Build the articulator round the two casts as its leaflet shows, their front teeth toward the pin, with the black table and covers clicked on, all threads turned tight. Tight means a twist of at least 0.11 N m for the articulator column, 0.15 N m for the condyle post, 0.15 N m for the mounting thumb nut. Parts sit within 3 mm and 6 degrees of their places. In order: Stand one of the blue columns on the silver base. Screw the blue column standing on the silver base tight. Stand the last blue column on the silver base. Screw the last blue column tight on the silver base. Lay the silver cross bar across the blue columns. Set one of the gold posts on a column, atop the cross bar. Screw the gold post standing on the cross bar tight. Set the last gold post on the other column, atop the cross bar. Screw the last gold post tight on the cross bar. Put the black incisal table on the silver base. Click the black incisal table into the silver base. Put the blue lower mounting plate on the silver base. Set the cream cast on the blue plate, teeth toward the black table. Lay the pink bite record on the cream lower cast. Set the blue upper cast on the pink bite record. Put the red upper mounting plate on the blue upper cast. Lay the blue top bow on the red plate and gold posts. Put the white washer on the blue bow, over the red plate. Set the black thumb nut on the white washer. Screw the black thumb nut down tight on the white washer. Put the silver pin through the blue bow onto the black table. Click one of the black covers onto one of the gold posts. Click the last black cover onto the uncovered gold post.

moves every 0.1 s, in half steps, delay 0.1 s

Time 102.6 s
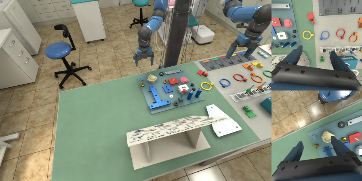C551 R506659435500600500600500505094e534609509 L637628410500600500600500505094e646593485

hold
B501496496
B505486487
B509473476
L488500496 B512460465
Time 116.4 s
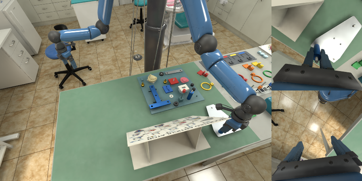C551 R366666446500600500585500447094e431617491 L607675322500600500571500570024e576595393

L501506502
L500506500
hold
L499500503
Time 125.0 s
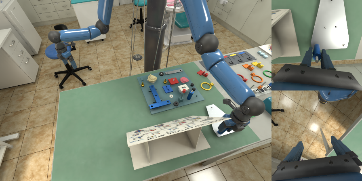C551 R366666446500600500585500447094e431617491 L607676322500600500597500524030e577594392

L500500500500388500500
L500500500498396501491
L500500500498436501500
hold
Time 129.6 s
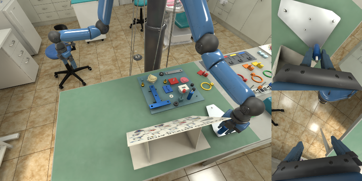C551 R366666446500600500585500447094e431617491 L607676322500600500575500434030e577594392

L500498500500390500500
L501500502500390500500
L501500502500390500500
L501500502500390500500
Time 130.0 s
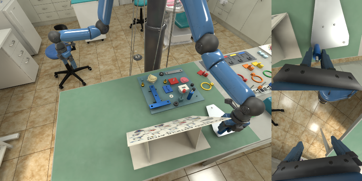C551 R366666446500600500585500447094e431617491 L607676322500600500599500513030e577594392

L500500500500388500500
L500500500500396500491
L500498500500436500500
hold
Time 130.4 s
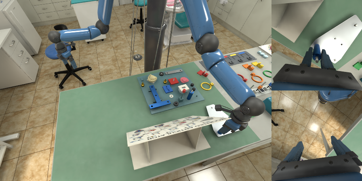C551 R366666446500600500585500447094e431617491 L607676322500600500561500579030e577593392

hold
hold
hold
hold
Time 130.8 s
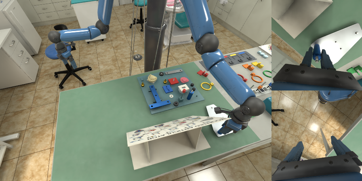C551 R366666446500600500585500447094e431617491 L607676322500600500558500581025e577594392

hold
hold
L500500500500500500496
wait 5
L500502500
hold
hold
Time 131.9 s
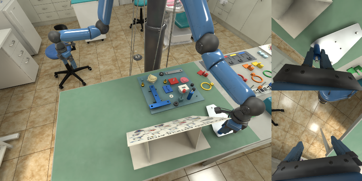C551 R366666446500600500585500447094e431616491 L607676322500600500558500581024e577593392

L500502500500546500500
L500502500500594500500
L500502500500610500500
L500502500500612500500
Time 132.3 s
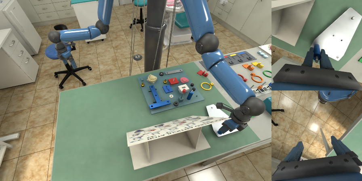C551 R366666446500600500585500447094e431617491 L607676322500600500593500538024e577593392

L500502500500612500500
L500502500500610500500
L500502500500610500500
L500502500500612500500
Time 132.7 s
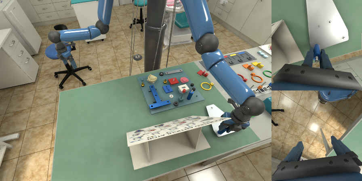C551 R366666446500600500585500447094e431617491 L607676322500600500589500455024e577594392

L500502500500612500500
L500502500500610500500
L500502500500610500500
L500502500500612500500
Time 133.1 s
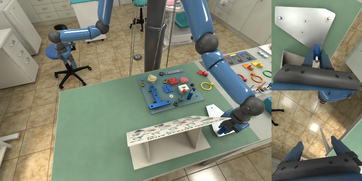C551 R366666446500600500585500447094e431617491 L607676322500600500524500403024e577594392

L500502500500612500500
L500502500500610500500
L500502500500610500500
L500502500500604500510
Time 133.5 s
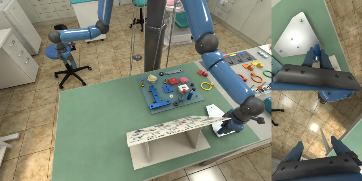C551 R366666446500600500585500447094e431617491 L607676322500600500443500418024e577594392

L500502500500564500506
hold
L500502500500502500500
hold
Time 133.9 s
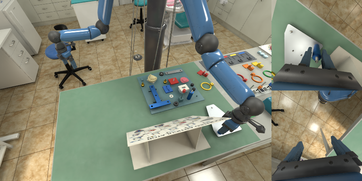C551 R366666446500600500585500447094e431617491 L607677322500600500422500438034e577594392

hold
L500498500500492500500
L500498500500452500500
L500500500500410500500
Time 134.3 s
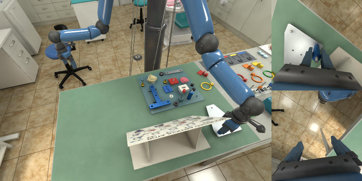C551 R366666446500600500585500447094e431617491 L607677322500600500433500426030e577594392

L500500500500394500500
L500500500500390500500
L500500500500388500500
L500498500500390500500
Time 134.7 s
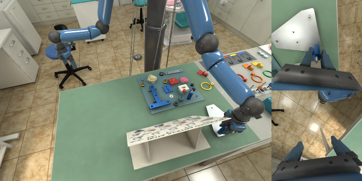C551 R366666446500600500585500447094e431617491 L607677322500600500510500401030e577594392

L500498500500390500500
L499500503500388500500
L501500502500388500500
L500500500500390500500
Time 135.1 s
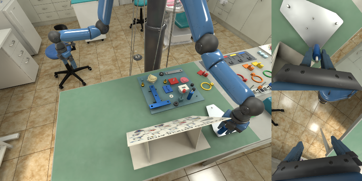C551 R366666446500600500585500447094e431617491 L607677322500600500582500443030e577594392

L502498499500390500500
L500500500500390500500
L501500502500388500500
L499500503498388501500
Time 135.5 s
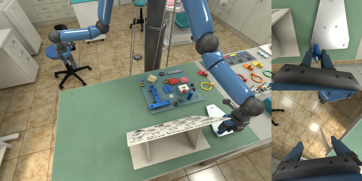C551 R366666446500600500585500447094e431617491 L607677322501600500597499524030e577593392

L500498500498390501500
L500498500500398500491
L502498499500436500500
hold
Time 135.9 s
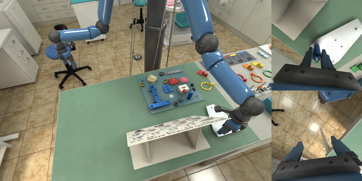C551 R366666446500600500585500447094e431617491 L607677322500600500559500581030e577594392

hold
L498500501500500500500
hold
L498500501500500500496
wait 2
L500500500500548500500
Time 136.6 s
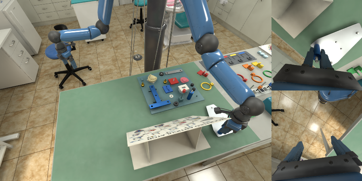C551 R366666446500600500585500447094e431617491 L608677322500600500558500582024e577594392

L500500500500596500500
L498500501500610500500
L498500501500610500500
L498500501500610500500
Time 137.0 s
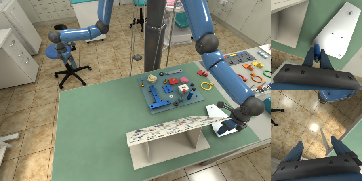C551 R366666446500600500585500447094e431617491 L608677322500600500593500537024e577594392

L498500501500610500500
L500500500500612500500
L500500500500612500500
L501500502500610500500
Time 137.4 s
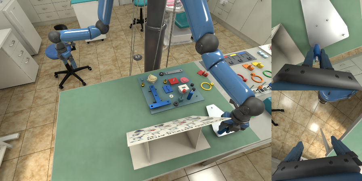C551 R366666446500600500585500447094e431617491 L607677322500600500584500445024e577593392

L500500500500610500500
L500500500500610500500
L500500500499612498500
L500500500499612498500
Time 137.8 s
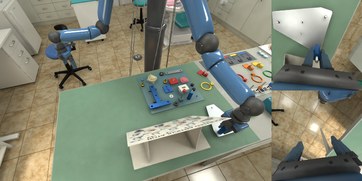C551 R366666446500600500585500447094e431617491 L607677322500600500514500401024e577594392

L500500500500610500500
L500500500500610500500
L500500500500604500510
L500500500500564500506
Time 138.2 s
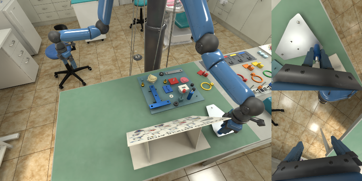C551 R366666446500600500585500447094e431617491 L607677322500600500435500424024e577593392

L500500500500522500500
hold
L500500500500492500500
L500498500500452500500
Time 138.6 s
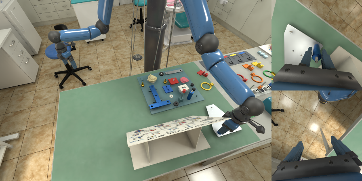C551 R366666446500600500585500447094e431617491 L607677322500600500421500438034e577594392

L501498502500410500500
L501500502500392500500
L500500500500388500500
L502498499500388500500
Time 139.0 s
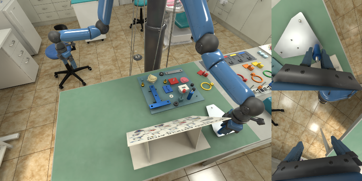C551 R366666446500600500585500447094e431617491 L607677322500600500478500402030e577594392

L500500500500390500500
L500500500500390500500
L500500500500390500500
L500498500500388500500
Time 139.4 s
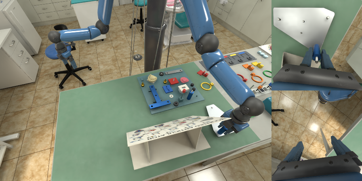C551 R366666446500600500585500447094e431617491 L607677322500600500550500414030e577593392

L500500500500388500500
L501500502500390500500
L501498502500390500500
L500500500500390500500
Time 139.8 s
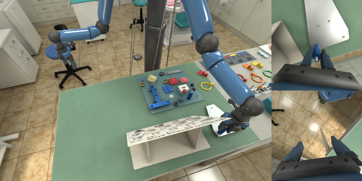C551 R366666446500600500585500447094e431617491 L608677322500600500598500482030e577593392

L500500500500390500500
L500498500500388500500
L501498502500396500491
L501500502498436501500
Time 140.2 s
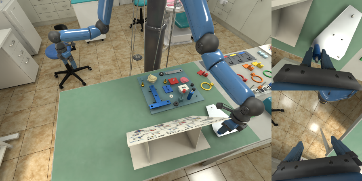C551 R366666446500600500585500447094e431617491 L608677322501600500572500570030e577593392

hold
L500500500500498500500
L498500501500508500500
L498500501500546500496
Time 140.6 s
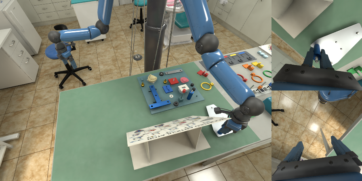C551 R366666446500600500585500447094e431617491 L608677322500600500558500581025e577594392

L500500500500584500500
L500500500500602500500
L500500500500604500500
L501500502500604500500
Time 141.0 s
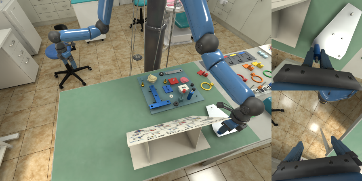C551 R366666446500600500585500447094e431617491 L608677322500600500595500531024e577593392

L501500502502604499500
L501500502502604499500
L500500500500604500500
L500500500500604500500
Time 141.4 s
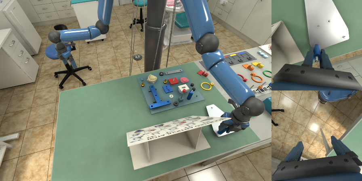C551 R366666446500600500585500447094e431617491 L607677322500600500588500453024e577593392

L501500502500604500500
L501500502500604500500
L500500500500606500500
L500500500500606500500
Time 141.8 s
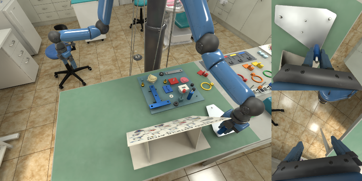C551 R366666446500600500585500447094e431617491 L608677322500600500537500407024e577593392

L500500500500606500500
L498500501500606500500
L498500501500598500500
L500500500500560500500
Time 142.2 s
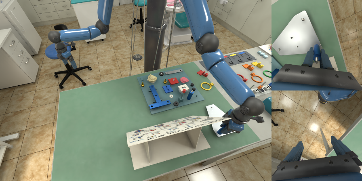C551 R366666446500600500585500447094e431617491 L607677322500600500450500413025e577594392

L501500502500520500500
hold
hold
L500500500500524500500
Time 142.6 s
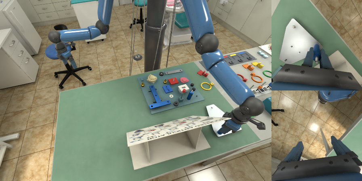C551 R366666446500600500585500447094e431617491 L607677322500600500436500423024e577594392

L500500500500542500500
L500500500500530500500
hold
hold
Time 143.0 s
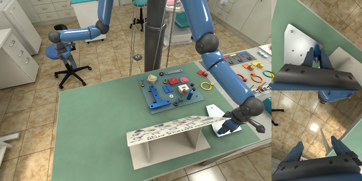C551 R366666446500600500585500447094e431617491 L607677322500600500422500438024e577593392

L501500502500502500510
L501500502500502500508
hold
hold
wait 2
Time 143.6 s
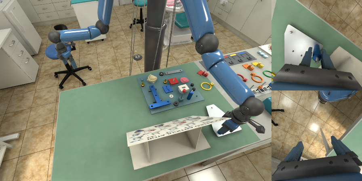C551 R366666446500600500585500447094e431617491 L608677322500600500421500438032e577594392

L500496500
L498486501
L498470501
L498446501500498500500
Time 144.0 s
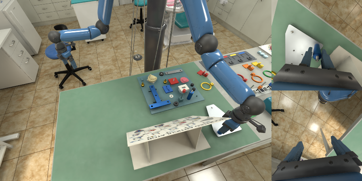C551 R366666446500600500585500447094e431617491 L607675322500600500421500438032e577594393

L497432507500490500505
L488446525500460500500
L477472548501428502500
L470490562501408502500
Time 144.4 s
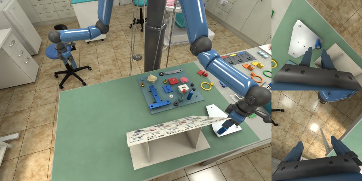C551 R366666446500600500585500447094e431617491 L605663328500600500443500418037e573603401

L469498568500398500500
L469500570500394500500
L469502570501394502500
L467502569501396502500
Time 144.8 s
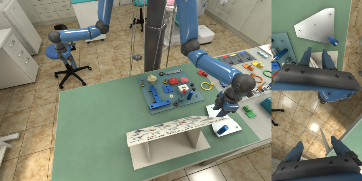C551 R366666446500600500585500447094e431617491 L599662341501600499509499400037e568611413

L467502569501396502500
L467502569501396502500
L467502569501396502500
L467500569501396502500
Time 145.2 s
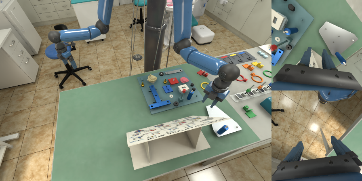C551 R366666446500600500585500447094e431617491 L591662356500600499578499437037e561618427

L467500569501396502500
L469500568501396502500
L469502568501396502500
L470502565500402500500
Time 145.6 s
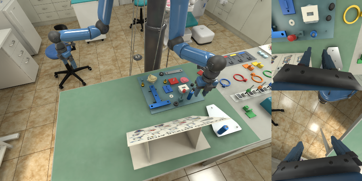C551 R366666446500600500585500447094e431617491 L583662373500600499597500522037e553622446

L474502557502414499500
L483506536501444502500
L493510515501476502500
hold
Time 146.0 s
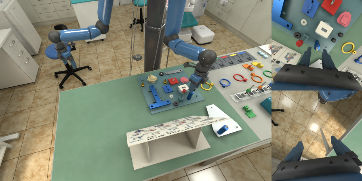C551 R366666446500600500585500447094e431617491 L579663382500600500579500561037e550623454

hold
hold
hold
L501526502
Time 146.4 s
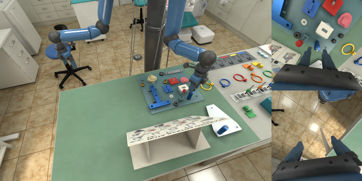C551 R366666446500600500585500447094e431617491 L579664382500600500579500562037e550623454

L503552501
L501562502
L501556502
L500538500
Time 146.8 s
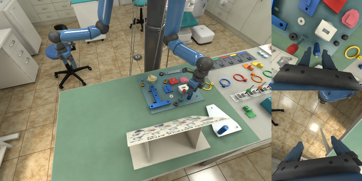C551 R366666446500600500585500447094e431617491 L579676382500600500579500562037e549623455

L500516500
L500504500
hold
hold
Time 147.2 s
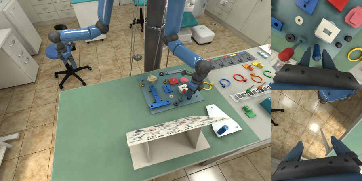C551 R366666446500600500585500447094e431617491 L579679382500600500579500562037e549623456

L500498500500500500484
hold
L500500500
hold
hold
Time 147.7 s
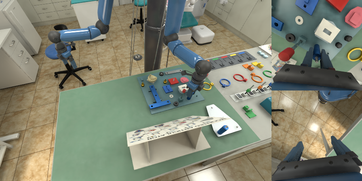C551 R366666446500600500585500447094e431617491 L579678382500600500579500562024e549623456

hold
L500500500500500500496
L500496500
L500488500
L500476500
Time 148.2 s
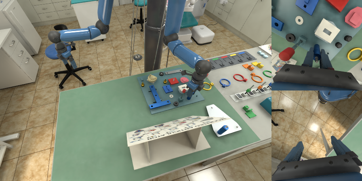C551 R366666446500600500585500447094e431617491 L579677382500600500579500562024e549623456

L501468502
L501478502
L500492500
hold
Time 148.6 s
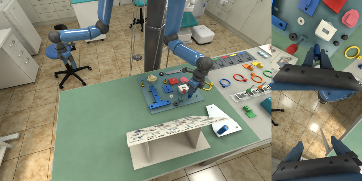C551 R366666446500600500585500447094e431617491 L579673382500600500579500562024e549623455

hold
L515482504500490500500
L536462507500476500500
L576442511500450500500
L614432511500422500500
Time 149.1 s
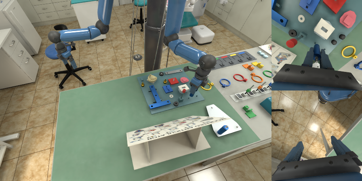C551 R366666446500600500585500447094e431617491 L583669382500600500573500569024e550623454

L630450502500402500500
L631478489502392499500
L620494473502388499500
L604498457500388500500
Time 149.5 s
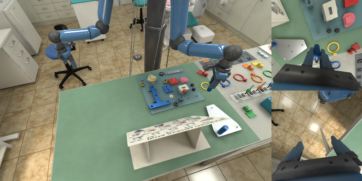C551 R366666446500600500585500447094e431617491 L613659382500600500500500600024e564620438

L586498438499388498500
L568498423501388497500
L551498409501392497500
L538498393499394498500
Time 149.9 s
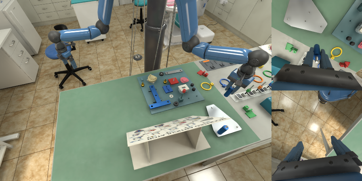C551 R366666446500600500585500447094e431617491 L631659368500600501425500566024e578613423

L522498380497396499500
L508498371499398498500
L497498380499412498500
L490496398497432499500
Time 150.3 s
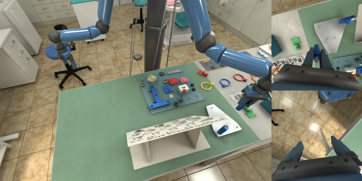C551 R366666446500600500585500447094e431616491 L636659342500600501400500494024e588598403

L488500433497456499500
L492506471499480498500
L495508493
hold
